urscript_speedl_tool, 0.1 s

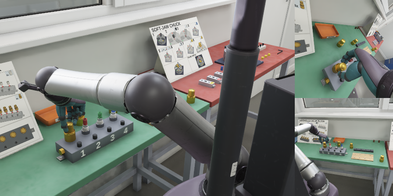R -248 544 882, 0 100 -1, 19 1 98, 33, tips 15 22 125, 24 69 125, 7 70 125, -10 41 59, -22 41 53. Base. Camera 644, 1 44 90, 100 -2 0

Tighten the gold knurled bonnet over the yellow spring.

speedl(in_tool([0.000, 0.000, 0.000, 0.00, -0.03, -1.90]), a=5)
rq_move(169)
set_thumb([0.000, 0.000, 0.000])
set_index([0.000, 0.000, 0.000])
set_middle([0.000, 0.000, 0.000])
set_ring([0.001, 0.012, -0.009])
set_little([0.000, 0.000, 0.000])
set_base([0.000, 0.000, 0.00])
